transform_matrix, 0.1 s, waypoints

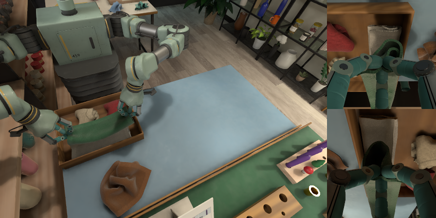R 506 -158 164, 0 26 -97, -86 49 14, 4, tips 0 -10 145, 8 4 144, -9 5 144. L 508 95 165, 0 -26 -97, 87 47 -13, 4, tips 0 10 144, 8 -2 143, -9 -5 144. Base. Camera 914 33 742, -51 30 -81, 43 90 6
right matrix: -0.508 -0.861 -0.004 0.506 -0.832 0.490 0.260 -0.158 -0.222 0.136 -0.966 0.164; gripper: 0.004; thumb: 0.000 -0.010 0.145; index: 0.008 0.004 0.144; middle: -0.009 0.005 0.144
left matrix: -0.490 0.871 -0.003 0.508 0.842 0.473 -0.261 0.095 -0.226 -0.130 -0.965 0.165; gripper: 0.004; thumb: 0.000 0.010 0.144; index: 0.008 -0.002 0.143; middle: -0.009 -0.005 0.144
base: 0.000 0.000 0.000

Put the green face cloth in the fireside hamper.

right matrix: -0.507 -0.862 -0.004 0.506 -0.832 0.489 0.262 -0.167 -0.224 0.136 -0.965 0.141; gripper: 0.000; thumb: 0.000 0.001 0.138; index: -0.006 -0.004 0.134; middle: 0.007 -0.004 0.134
left matrix: -0.489 0.873 -0.006 0.509 0.843 0.470 -0.262 0.086 -0.226 -0.133 -0.965 0.141; gripper: 0.000; thumb: 0.000 0.008 0.143; index: 0.003 -0.002 0.141; middle: -0.004 -0.003 0.142
